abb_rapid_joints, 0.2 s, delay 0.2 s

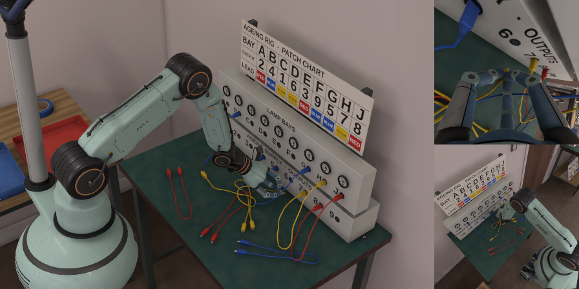R joints -2 55 106 42 -35 45, 608 -78 818, 62 -37 -69, -12 -92 38, 3, tips 0 -14 145, 2 1 143, -10 8 145. Torso joints 312. Base. Camera -317 -1074 2090, 44 64 -63, 82 -57 0
MoveAbsJ [-1.7,54.6,106.3,42.3,-35.3,44.9], vmax, fine, tool0;
g_MoveTo 3.2;
Set_thumb [0.0,-14.4,145.3];
Set_index [1.7,0.8,142.9];
Set_middle [-10.0,7.5,145.4];
Set_torso [311.6];
Set_base [0.0,0.0,0.0];

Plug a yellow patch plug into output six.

MoveAbsJ [2.4,52.3,114.0,16.8,-44.4,52.6], vmax, fine, tool0;
g_MoveTo 0.0;
Set_thumb [0.0,-4.4,141.3];
Set_index [-6.8,-3.5,137.5];
Set_middle [3.0,-1.4,137.4];
